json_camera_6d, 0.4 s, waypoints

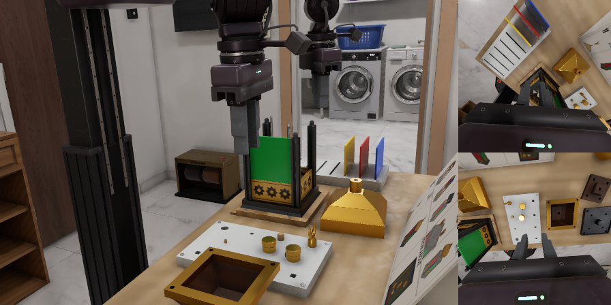R 27 -15 618, 6 95 29, -47 29 -83, 28. L 209 -117 938, 6 95 29, 22 27 -94, 18. Base. Camera 376, -6 -95 -29
{"right": {"position": [0.027, -0.015, 0.618], "rotation": [0.879, 0.085, -0.470, -0.473, 0.287, -0.833], "gripper": 0.028}, "left": {"position": [0.209, -0.117, 0.938], "rotation": [0.974, -0.117, 0.196, 0.221, 0.274, -0.936], "gripper": 0.018}, "base": [0.000, 0.000, 0.000]}

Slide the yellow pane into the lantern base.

{"right": {"position": [0.027, -0.014, 0.618], "rotation": [0.879, 0.085, -0.470, -0.473, 0.286, -0.833], "gripper": 0.028}, "left": {"position": [0.277, -0.120, 0.997], "rotation": [0.792, -0.225, 0.568, 0.608, 0.199, -0.769], "gripper": 0.021}, "base": [0.000, 0.000, 0.000]}
